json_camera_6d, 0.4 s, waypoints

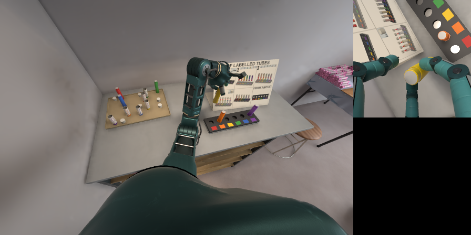R 224 -147 595, 42 30 86, -73 67 12, 33, tips 0 -32 153, 18 11 153, -18 11 153. Base. Head -18 53. Camera 641, 0 -59 -80
{"arm": {"position": [0.224, -0.147, 0.595], "rotation": [0.538, 0.677, -0.502, -0.732, 0.671, 0.122], "gripper": 0.033, "thumb": [0.000, -0.032, 0.153], "index": [0.018, 0.011, 0.153], "middle": [-0.018, 0.011, 0.153]}, "base": [0.000, 0.000, 0.000], "head": [-0.321, 0.934]}

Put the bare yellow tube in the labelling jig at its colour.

{"arm": {"position": [0.313, -0.111, 0.603], "rotation": [0.496, 0.697, -0.519, -0.752, 0.643, 0.144], "gripper": 0.018, "thumb": [0.000, -0.032, 0.153], "index": [0.012, 0.007, 0.150], "middle": [-0.012, 0.007, 0.150]}, "base": [0.000, 0.000, 0.000], "head": [-0.320, 0.934]}
